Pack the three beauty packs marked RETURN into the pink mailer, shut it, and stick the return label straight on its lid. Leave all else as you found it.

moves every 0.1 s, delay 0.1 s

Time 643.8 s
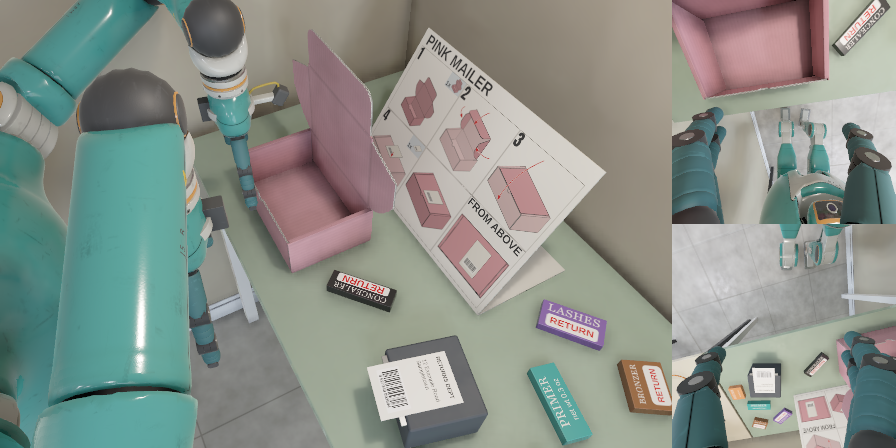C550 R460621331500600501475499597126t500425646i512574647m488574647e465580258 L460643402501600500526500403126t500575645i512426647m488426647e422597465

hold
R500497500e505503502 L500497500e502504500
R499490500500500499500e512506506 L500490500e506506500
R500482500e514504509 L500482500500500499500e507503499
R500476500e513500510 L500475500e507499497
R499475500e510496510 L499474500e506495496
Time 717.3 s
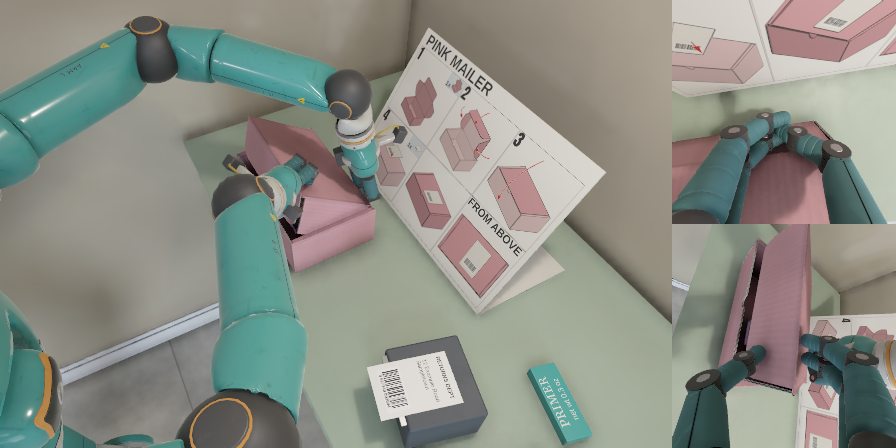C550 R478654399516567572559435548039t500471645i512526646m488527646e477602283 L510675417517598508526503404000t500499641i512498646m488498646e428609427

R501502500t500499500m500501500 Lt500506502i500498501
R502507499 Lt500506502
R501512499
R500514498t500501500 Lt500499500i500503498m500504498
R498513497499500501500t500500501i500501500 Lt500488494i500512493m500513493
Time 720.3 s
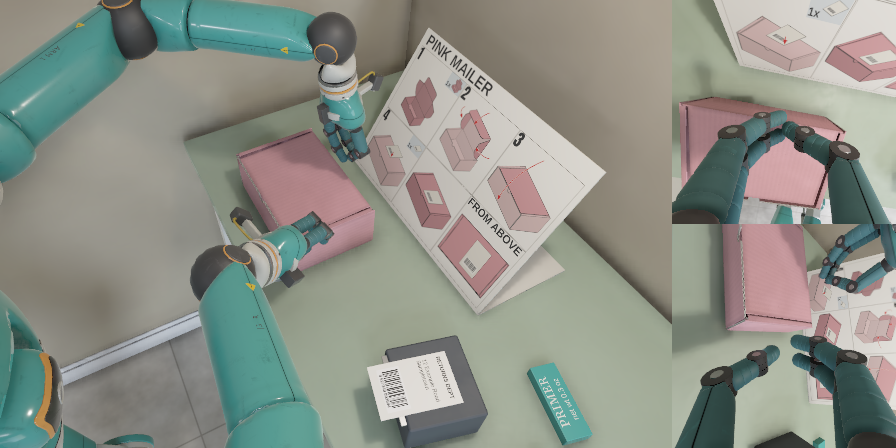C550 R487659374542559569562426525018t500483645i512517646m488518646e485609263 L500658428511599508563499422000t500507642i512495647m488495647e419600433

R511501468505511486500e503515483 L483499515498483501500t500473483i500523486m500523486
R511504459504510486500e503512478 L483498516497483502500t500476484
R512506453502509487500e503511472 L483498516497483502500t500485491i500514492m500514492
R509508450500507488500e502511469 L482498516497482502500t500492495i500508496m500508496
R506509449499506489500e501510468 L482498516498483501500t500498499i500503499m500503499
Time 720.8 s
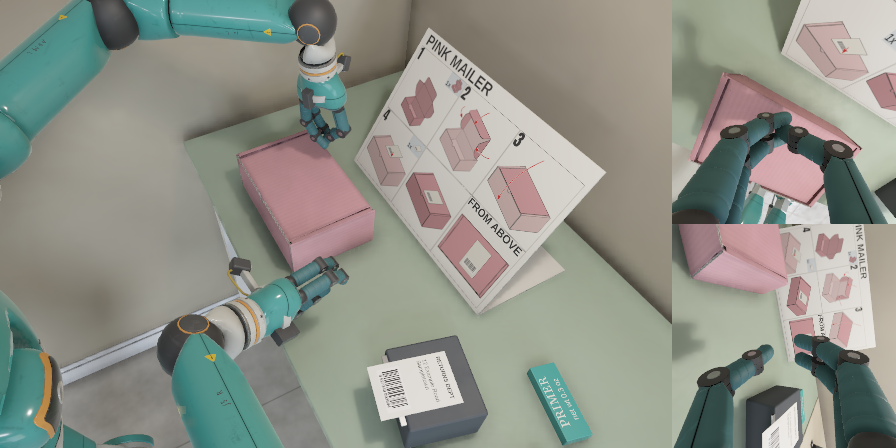C550 R493660352567541562545411509022t500480646i512519646m488519646e486616249 L490658437506600506585498447000t500499640i512500644m488500644e411598435

R505510449499506489500e500510468 L483499516498483501500t500503501i500498501m500499501
R503511449499505489500e498511468 L483499516497483502500t500507502i500496502m500496502
R500512451500506489500e496515471 L484498515497484502500t500506502
R499513456501506489500e494519477 L485498514498485501500
R504514473502505491500e496517487 L487499511498488501500
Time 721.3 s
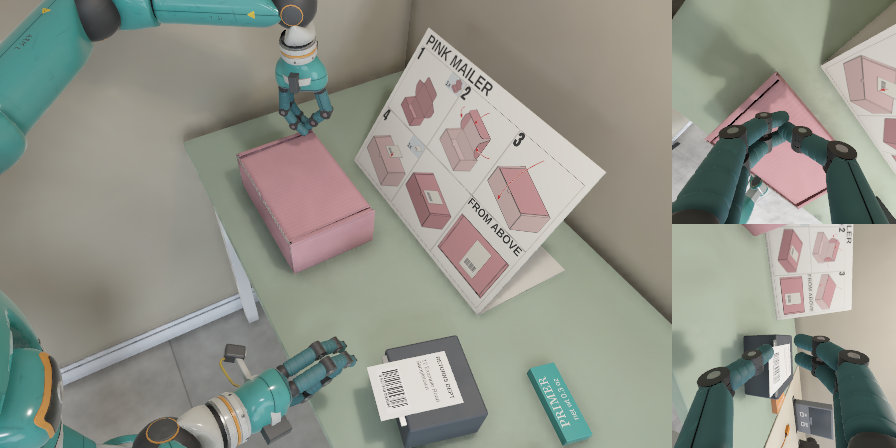C550 R494666324580526554527404506022t500480646i512519646m488519646e484623233 L480657445503600502597498476000t500503641i512497646m488497646e404596437

R509514492501503495500e497512498 L491500509499491501500
R508509500500502498500 L496500505
L499500502500499500500t500489496i500509496m500509496
R500501500500500500500 Lt500478487i500519489m500519489
Lt500473482i500523485m500523485
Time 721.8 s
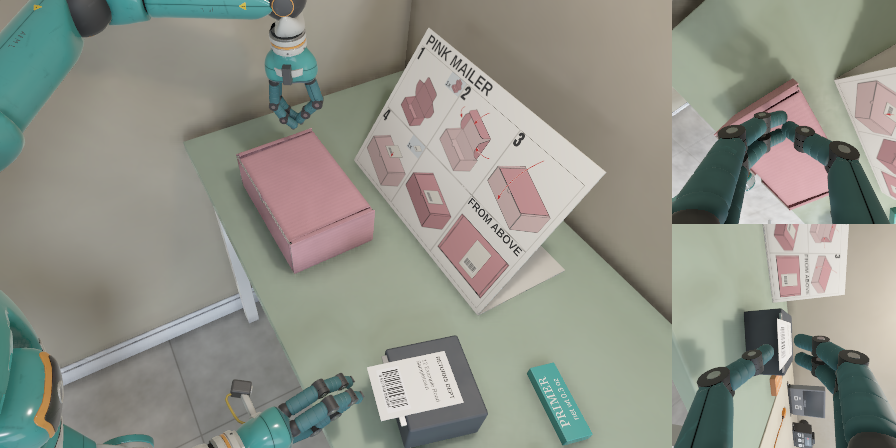C550 R497670320584519551520402504022t500480646i512519646m488519646e484626232 L477657449502600501599499487000t500503641i512497646m488497646e403595438

R501500501 Lt500481488i500517490m500517490
R508504503 Lt500489493i500511494m500511494
R515507505500499500500 Lt500496497i500505498m500505498
R517507505e501496500 Lt500501500i500501500m500501500
R517505504e502495501 Lt500507503i500496503m500496503
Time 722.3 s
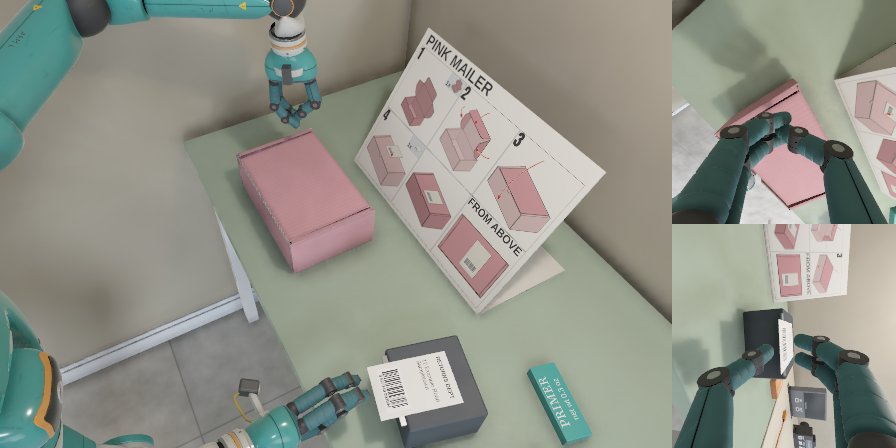C550 R501672321583519552520402504022t500480646i512519646m488519646e484625232 L477656449502600501599498487000t500500640i512499645m488499645e403595438

R516504504 Li500496502m500496502
R514503503 Lt500506503
R508501502 Lt500505502i500497501m500497501
hold
R500500500
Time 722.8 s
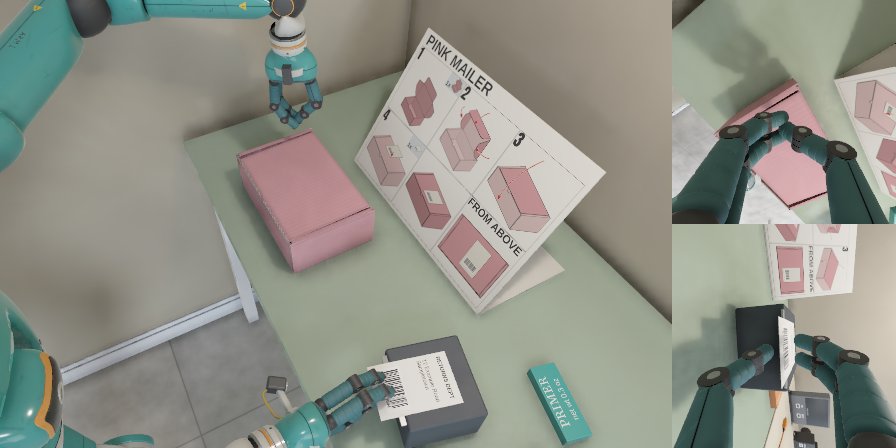C550 R508674323583519552520402505022t500480646i512519646m488519646e484625232 L477656448502600501599498487000t500505642i512496647m488496647e403595438

Rt500504500i500496500m500496500 Lt500496498i500504498m500504498
Rt500505500i500495500 Lt500483491i500515492m500515492
Rt500505500m500495500 Lt500473483i500523486m500523486
Rt500505500i500495500m500495500 Lt500476485
Rt500505500i500495500m500495500 Lt500485491i500514492m500514492
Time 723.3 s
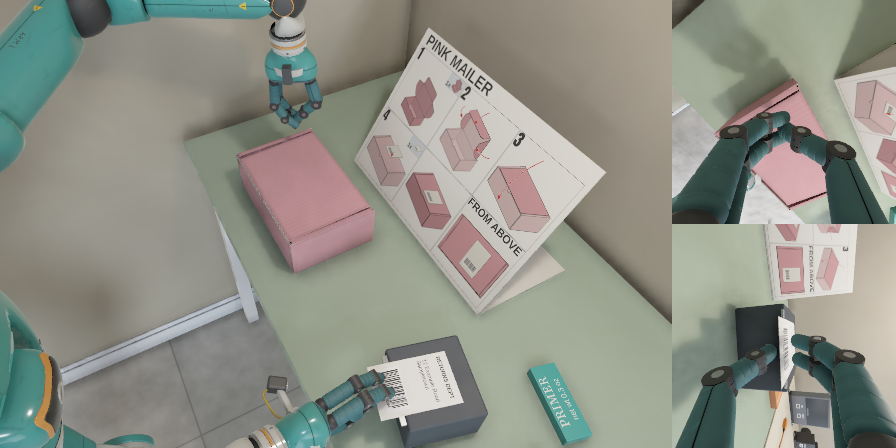C550 R508674323583519552520402505013t500485646i512515647m488515646e484625232 L477656449502600501599498487000t500499639i512500644m488500644e403595438

Rt500505500i500495500m500495500 Lt500492495i500508496m500508496
Rt500505500i500495500m500495500 Lt500498499i500503499m500503499
Rt500505500i500495500m500495500 Lt500504501i500499501m500499501
Rt500505500i500495500m500495500 Lt500507503i500496502m500496502
Ri500496500m500495500
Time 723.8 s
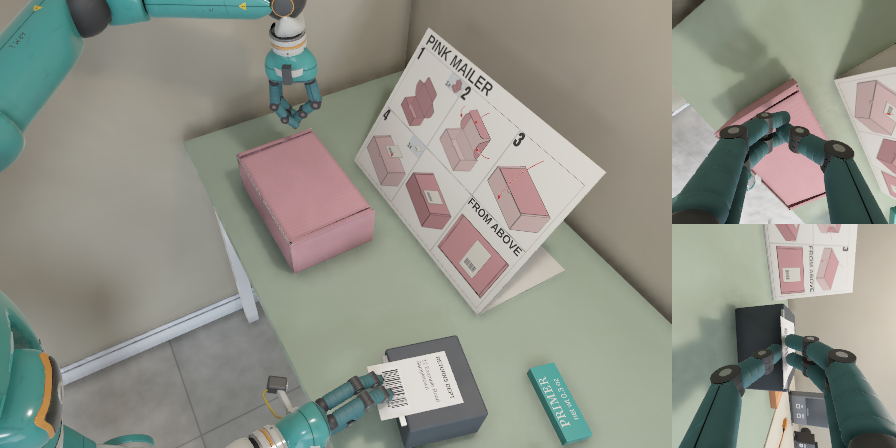C550 R508674323583519552520402505000t500492646i512508647m488509647e484625232 L477656449502600501599498487000t500501640i512498646m488498646e403595438

Rt500507496i500494497m500495497
Rt500515491i500489494m500489494 Lt500505502
Rt500521487i500485491m500485491
Ri500485492 Li500498501m500498501
Rt500519489m500485493
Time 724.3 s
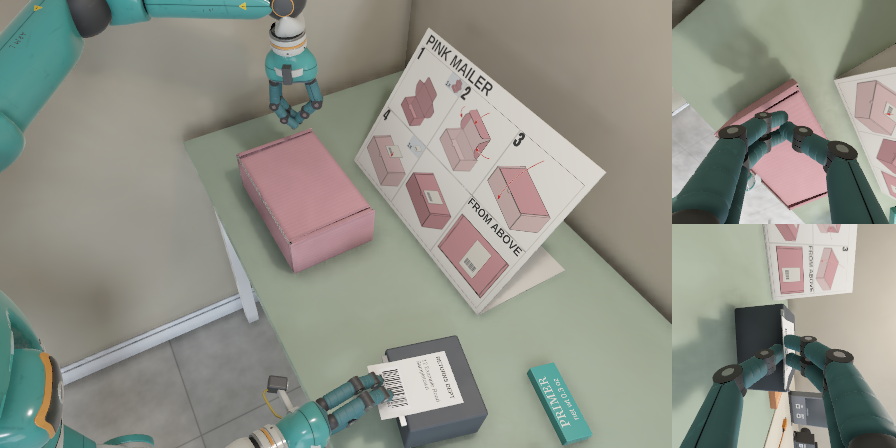C550 R508674323583519552520402504000t500494645i512506646m488507646e484625232 L477657449502600501599498487000t500506642i512496647m488496647e403595438

Ri500485493 Lt500489495i500509496m500509496
Lt500477487i500519489m500519489
Lt500472481i500523485m500523485
R500498499500500503500t500518490 Lt500481488i500517490m500517490
R501495500499500505500 Lt500489493i500511494m500511494
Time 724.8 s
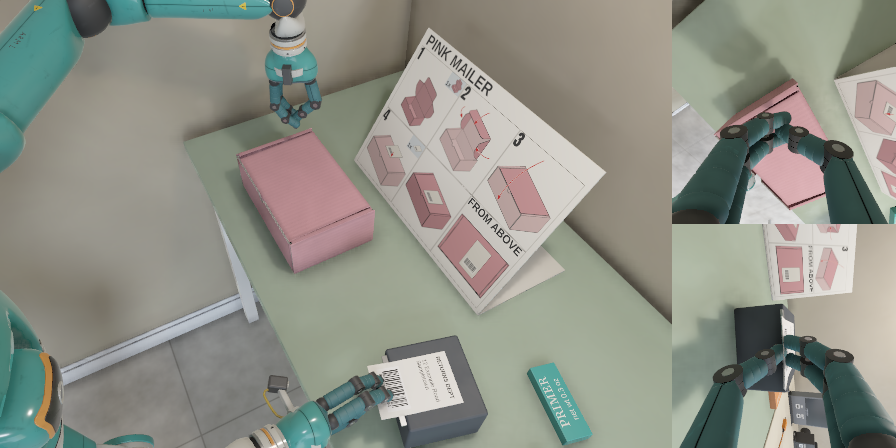C550 R508674323583521552521402504000t500494644i512506646m488507646e484624232 L477657449502600501599499487000t500498639i512500644m488500644e403595438

R501493500499500505500 Lt500496497i500505498m500505498
R502493500499500505500 Lt500502500i500501500m500501500
R502493500498500505500 Lt500507503i500496503m500496503
R502493500498500505500e502485499 Lt500507502i500495502m500495502
R504491500499500506500e502483498 Li500496502m500496502
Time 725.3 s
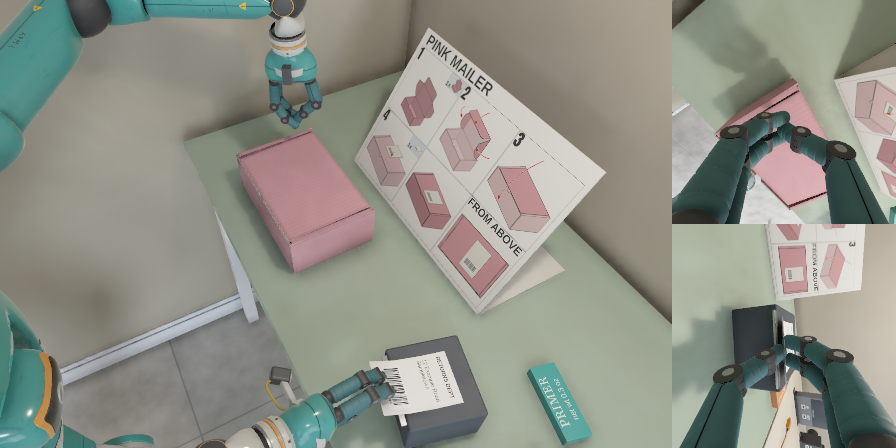C550 R509670323580530552531405507000t500494644i512506646m488506646e485618230 L477656449502600501599498487000t500502640i512498646m488498646e403595438

R505489501499500506500e501482497 Lt500505502
R508484502499500506500e501479496
R509479503499500506500 Lt500490495i500509495m500509495
R508478502498500506500 Lt500477487i500519489m500519489
R507475502499500505500 Lt500473482i500523485m500523485
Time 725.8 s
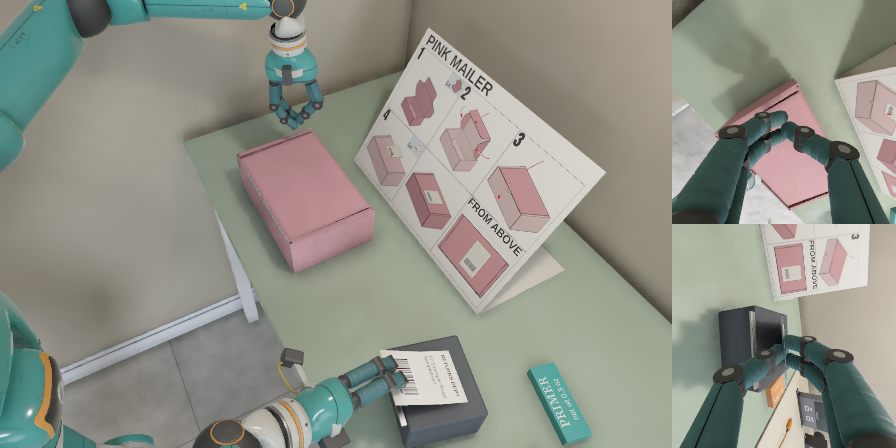C550 R513661324576540551541409509000t500494644i512506646m488506646e485606228 L477657449502600501599499487000t500502640i512499645m488499645e403595438

R504470503499499503500e498473497 Lt500482489i500516491m500516491
R501466505499497501500e497470498 Lt500490494i500510495m500510495
R495473515500492501500e498477499 Lt500496497i500505498m500505498
R491483526500486501500e499486504 Lt500501500i500501500m500501500
R489490532500483501500e500491507 Lt500507503i500496502m500496502
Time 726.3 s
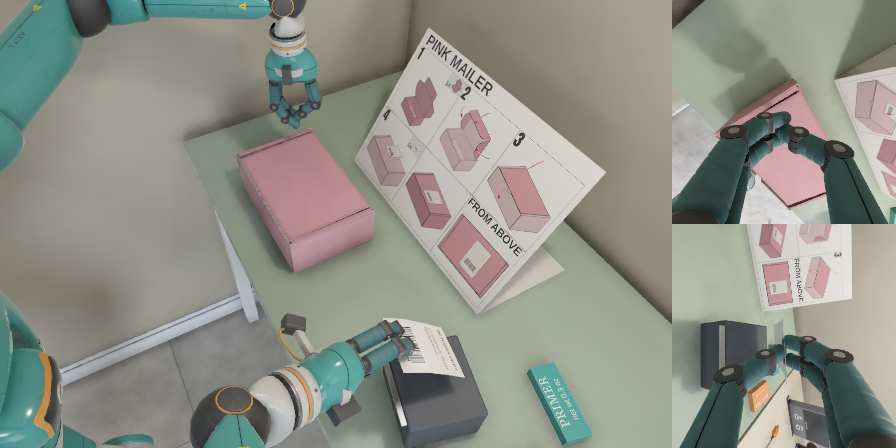C550 R512647331568543559543411515000t500494644i512506646m488506646e484594227 L477657448502600501599499487000t500500639i512499645m488499645e403595438

R487492536500482500500e501493511 Lt500507503i500496502m500496502
R485495540500482500500e502494519 Lm500496502
R483495544500483501500
R482497546500488501500 L500500500i500498501m500498501
R482497548500492500500e501499542 Lt500497499i500503499m500504498
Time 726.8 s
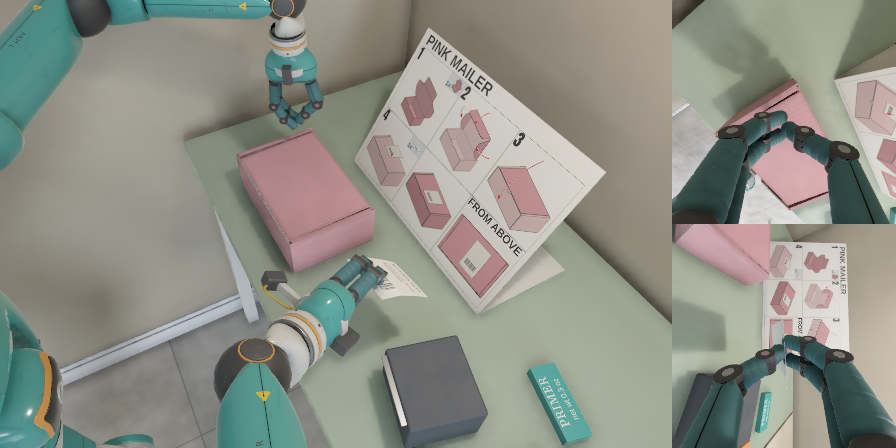C550 R503644354547544577538411527000t500494644i512506646m488506646e486591240 L477656448502600501599499487000t500507642i512495647m488495647e403595438

R481499549e499500547 Lt500483491i500514493m500515492
R480500549500500500500e496503551 Lt500473483i500523486m500523486
R480501549500503500500e492505553 Lt500477485i500520488
R480500549500505499500e487505555 Lt500486491i500513492m500513492
R480501549500505499500e482506556 Lt500493495i500508496m500508496
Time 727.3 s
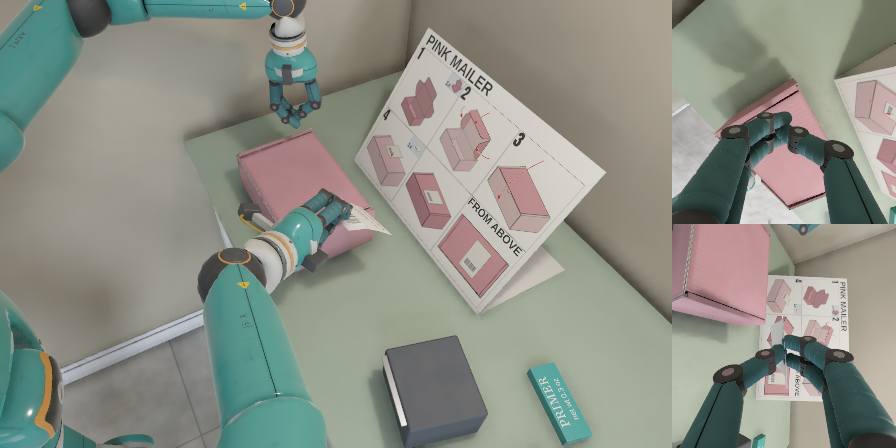C550 R493644382548544576537411527000t500494644i512506646m488506646e482593268 L477656448502600501599498487000t500499639i512500644m488500644e403595438

R480502549501505500500e478507554 Lt500498499i500503499m500503499
R480501549501505500500e474509552 Lt500504501i500498501m500498501
R479501549500505500500e469510551 Lt500507503i500495503m500496503
R480501548500505499500e464510549 Li500496502m500496502
R482501545501505499500e462511544
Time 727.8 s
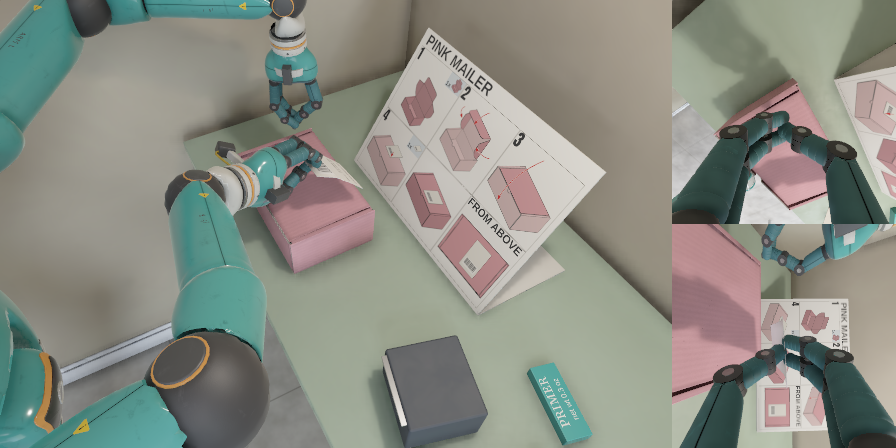C550 R482644409555543571539411523000t500494644i512506646m488506646e467597297 L477656448502600501599498487000t500503641i512496647m488497647e403595438

R485501536501504500500e466510535
R490501524500503500500 Lt500496499i500504498m500504498
R496499512 Lt500483491i500515492m500515492
Lt500473483i500523486m500523486
Lt500476484
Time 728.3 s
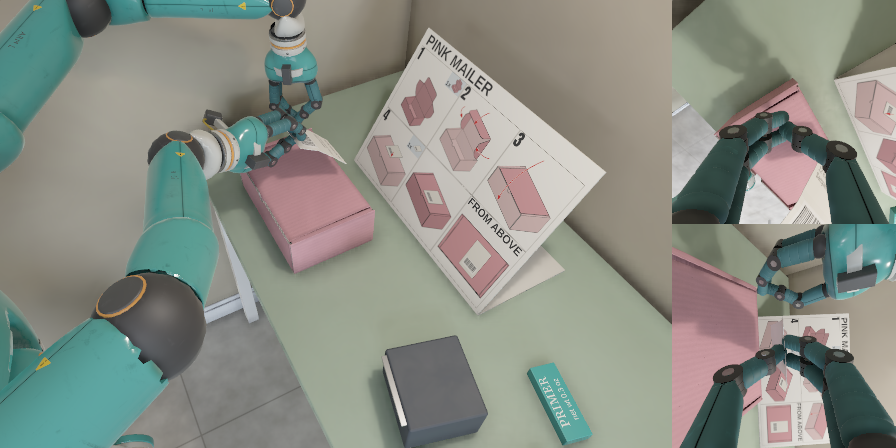C550 R477645420558543569540411521000t500494644i512506646m488506646e456601308 L477656448502600501599498487000t500500640i512499645m488499645e403595438

Lt500485491i500514492m500514492
R499502500 Lt500492495i500508496m500508496
R497509499 Lt500498499i500503499m500503499
R494517498 Lt500504501i500499501m500499501
R494520497 Lt500507502i500496502m500496502
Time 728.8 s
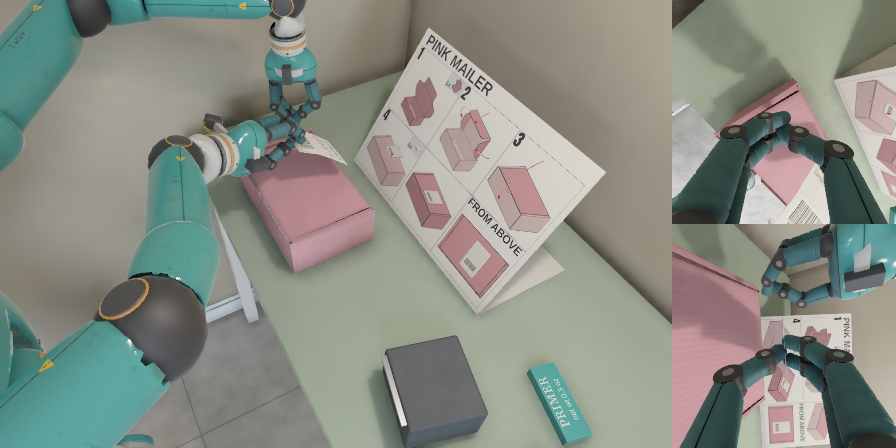C550 R476649420558543569540411521000t500494644i512506646m488506646e456603308 L477656448502600501599498487000t500501640i512498646m488498646e403595438

R494520497
R494517497 Lt500505502
R493515497e498506501 L501500498
R493513496500501501500e498504501 L506501487
R493513496e499506500 L513502474t500496499i500504498m500504498
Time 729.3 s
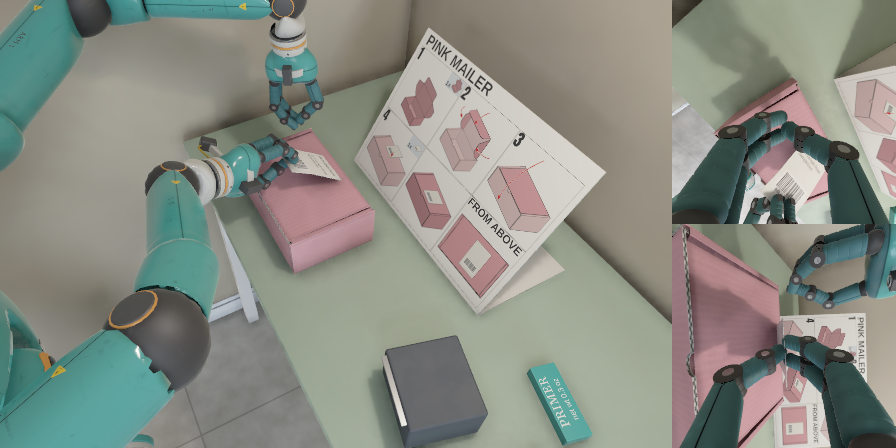C550 R472658418558543569541411521000t500494644i512506646m488506646e455608309 L478657446502600501599498487000t500506642i512495647m488495647e403595437

R494514496i500484492e499507500 L519503462t500483491i500514492m500514492
R495513497499500501500 L522505456500501500500t500473483i500523486m500523486
R497507498 L516513462t500479487i500518489m500518489
R499503499 L508522473t500489493i500511494m500511494
L502521487t500495498i500506498m500506498e504505499
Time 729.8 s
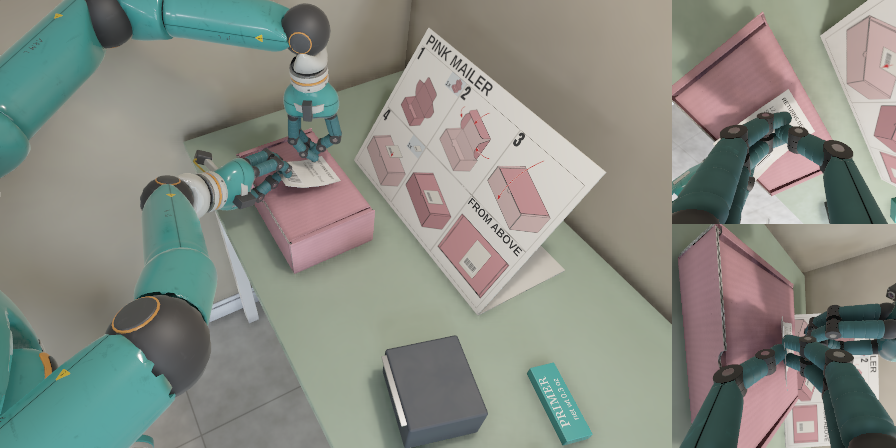C550 R470663417558544568542412522000t500494644i512506646m488506646e455611309 L487663427502600501599498486000t500499640i512500644m488500644e412600435

L500516495499500500500t500501500i500501500m500501500e501503500
L499513499t500507503i500496502m500496502e501502500
L499513500
L499513500
L498517500i500497502
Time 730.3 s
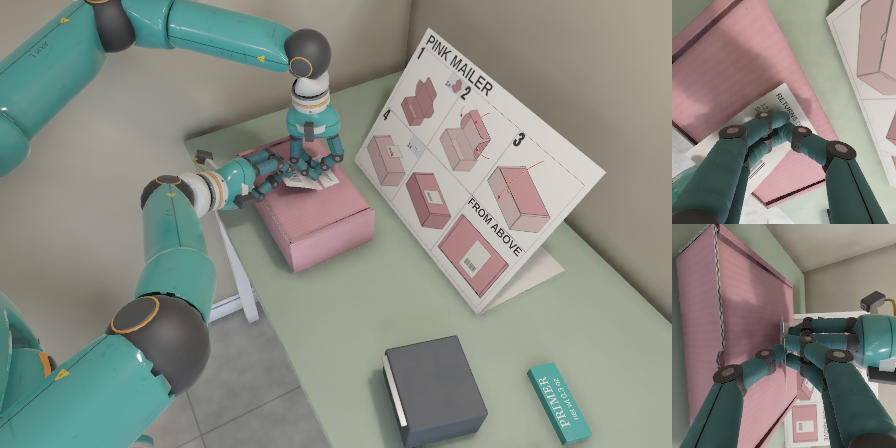C550 R470663417558544568542412521000t500494644i512506646m488506646e455611309 L486668425503600501599498486000t500503641i512499645m488498645e412600435

L499518500t500504502
L500517500t500504501i500495503m500495503
Lt500504501
Lt500505502
Rt500513493i500488494m500489495 Li500494504
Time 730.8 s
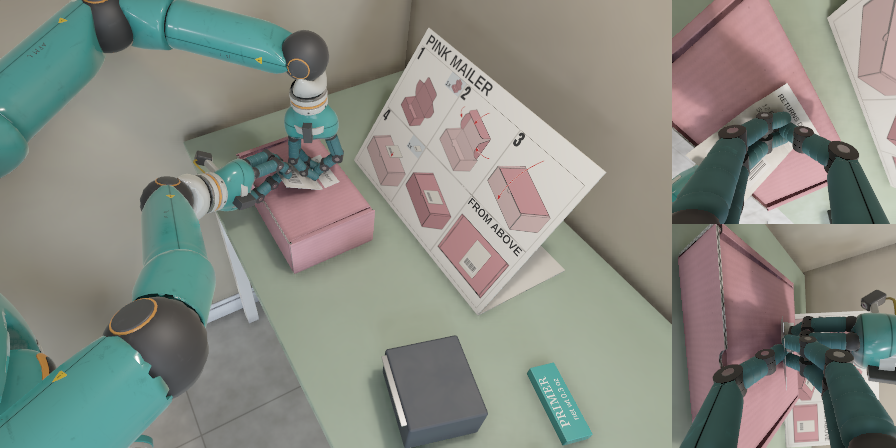C550 R470663417558544568542412521000t500494644i512506646m488506646e455611309 L486668425503600501599497486000t500504640i512499644m488499644e412600435

Rt500505498i500496498m500496498 Lm500494504
Rt500499500i500501500m500501500 Lt500505502
Rt500498500i500502500m500502500
R500500502t500497500i500503500m500503500 Li500493504
Rt500496499i500504500m500505500 Lm500493504
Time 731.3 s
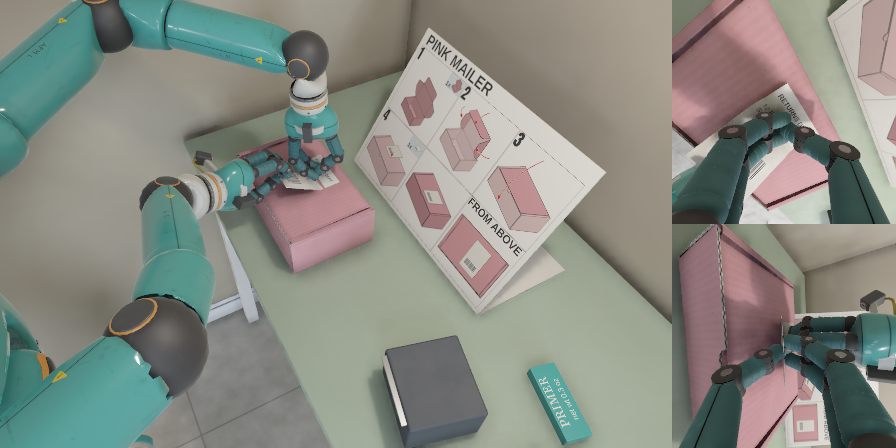C550 R470663416558544568542412521000t500491645i512508646m488508646e455611309 L486668425503600501599497486000t500505640i512499644m488499644e412600435

Rt500492499i500507500m500507500 Lt500505502
Rt500491500m500506501
Rt500492500
Ri500503501m500503501 Lt500505502
Rt500493500i500506501m500506500
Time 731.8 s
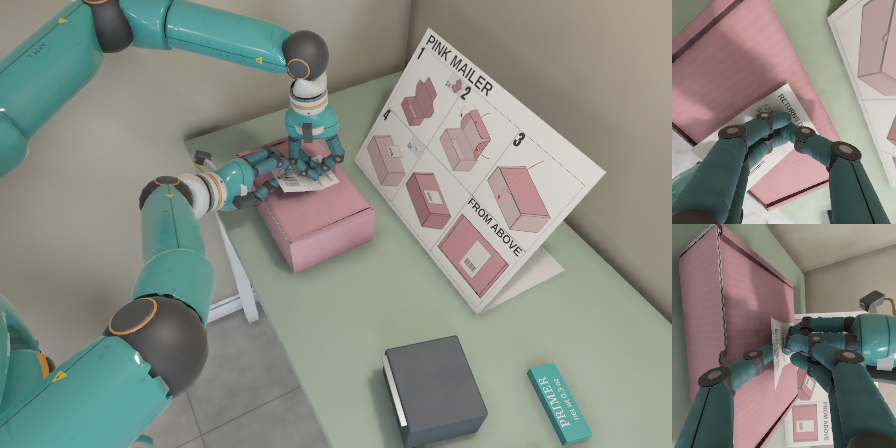C550 R470662416558544568542412521018t500480645i512515646m488515647e455611309 L486668426503600501599497486000t500505640i512500643m488499644e412600435

R499500501t500491500i500508501m500508500 Lt500505502
R497500500t500491500i500507500
R496500499 Lt500505502
R494499499t500498500
R492499498t500501500 Lt500505502
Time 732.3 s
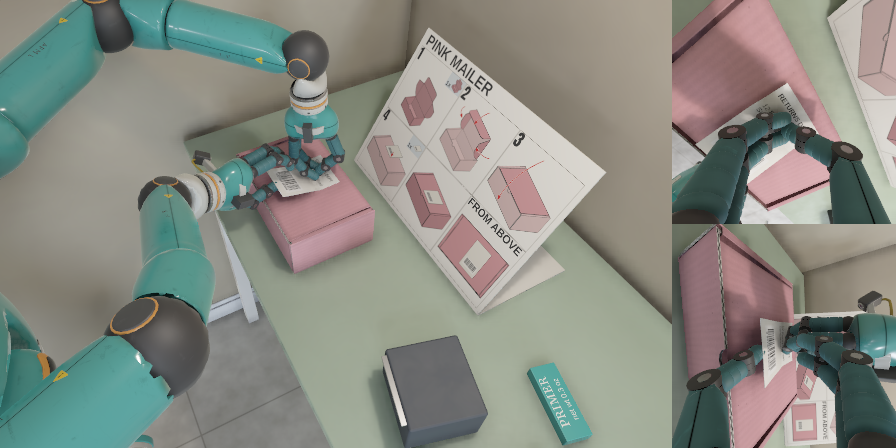C550 R470662416559544568541411521036t500470646i512523647m488522647e455610309 L486668426503600501599497486000t500506639i512499643m488499644e412600435

R490499497500499501500t500503499
R488498496t500504499
R484497494t500505498
R480497493t500505498 Lt500496499i500498503m500499502
R480497493t500506498 Lt500483491i500508497m500509496
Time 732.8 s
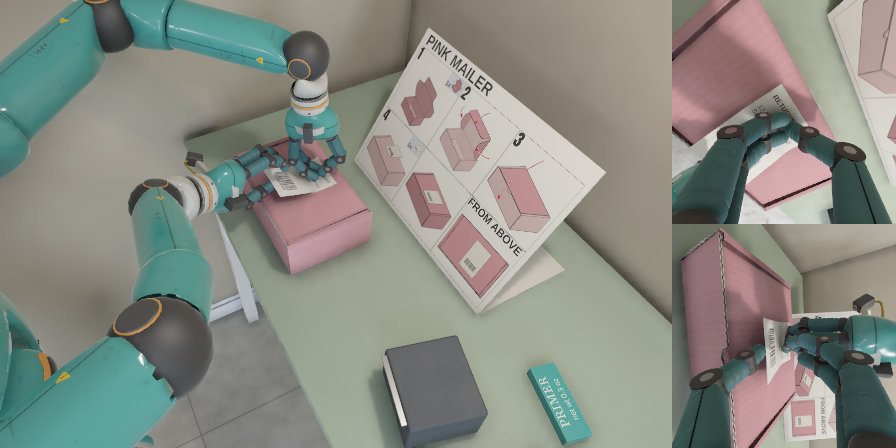C550 R466661414559543568541411520034t500472646i512523647m488523647e456610308 L486668425503600501599498486000t500510641i512498643m488498644e412600435

R484498496t500506498e500493501 Lt500472483i500517491m500518490
Rt500503499 Lt500472483i500516491m500517490
Rt500500501 Lt500475485i500516492m500517492
Rt500499501 Lt500478487
hold
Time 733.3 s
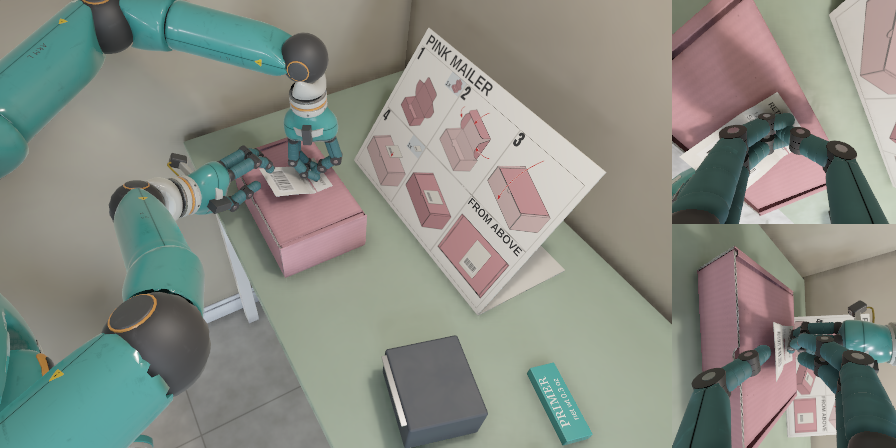C550 R462660413558544569542412521030t500476645i512523647m488523647e456608308 L486669425503600501599497486000t500500639i512503641m488503641e412601435

Lt500512506i500491506m500492506
R502502502 Lt500509506i500492506m500493506
R503503503
Li500494505
Lt500504504m500495504
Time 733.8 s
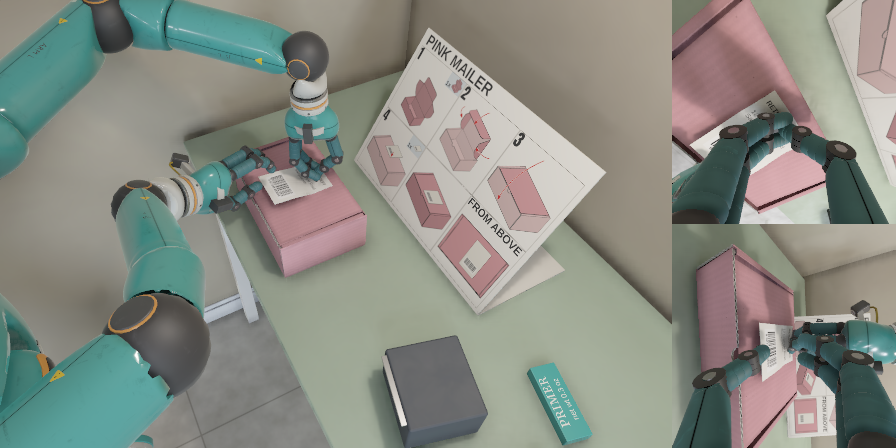C550 R462660413558544569542412521030t500476646i512523647m488523647e456608308 L487668425503600501599497486000t500503641i512501643m488501643e412601435

Lt500503504
Li500495503m500495503
R502500498 L498516503t500496499i500503499m500503499
R504494487 L496512504t500485491i500513494m500513493
R508488475500499500500t500494500i500506500m500506500 L491508505t500477483i500520488m500521488
